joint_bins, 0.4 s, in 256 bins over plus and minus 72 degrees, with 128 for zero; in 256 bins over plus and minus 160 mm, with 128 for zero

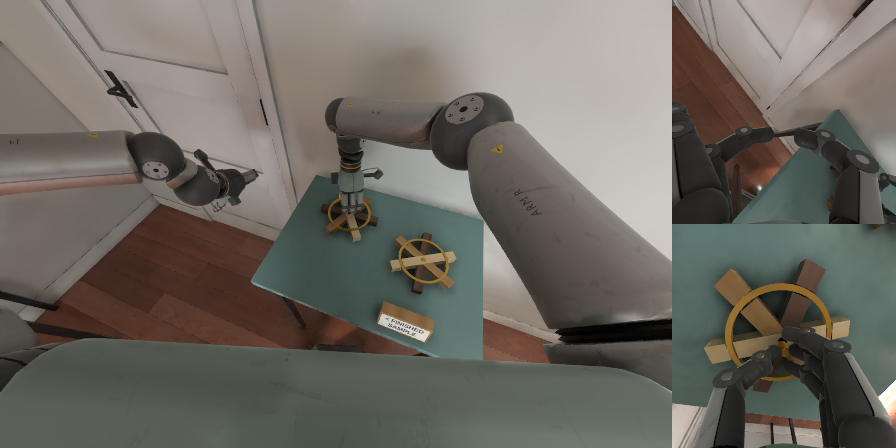R joints 96 -7 -125 49 -72 33 -45, 601 -17 58, -15 -4 -99, -97 -21 16, 7, tips 0 -12 144, 23 7 145, 0 13 147, -23 6 145. L joints 111 62 -124 128 -53 -43 -90, 578 303 162, 70 9 -71, 43 -84 33, 20, tips 0 20 129, 23 -103 129, 0 -18 131, -23 -100 131. Torso joints 760. Base. Camera 128 6 635, 57 3 -82, 5 -100 0

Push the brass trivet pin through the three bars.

126 124 123 120 127 135 124 0 128 128 128 128 128 128 128 128 128 128 128 128 128 128 128 128 128 128 128 40 128 128 128 128 128 128 128 128 128 128 128 128 128 128 128 128
